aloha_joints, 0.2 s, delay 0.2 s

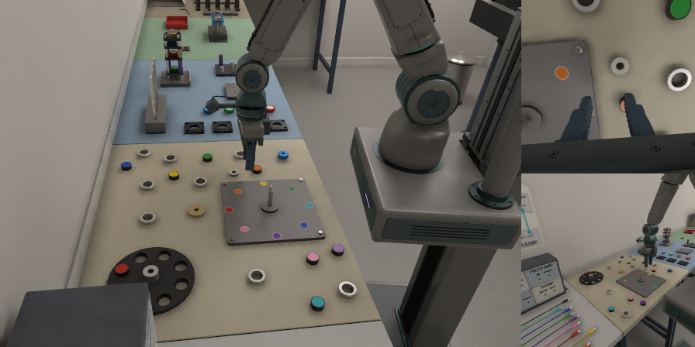R joints 1 26 2 129 -1 25 -8, 441 6 905, 0 1 -100, 17 -98 -1, 37. Torso joints 555. Base. Camera 414 880 1490, 0 -81 -58, -100 -3 5
[0.025, 0.452, 0.042, 2.259, -0.022, 0.429, -0.142, 0.34, 0.555, 0.000, 0.000, 0.000]

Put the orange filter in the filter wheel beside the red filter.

[0.107, 0.462, 0.038, 2.323, -0.031, 0.359, -0.218, 0.34, 0.555, 0.000, 0.000, 0.000]
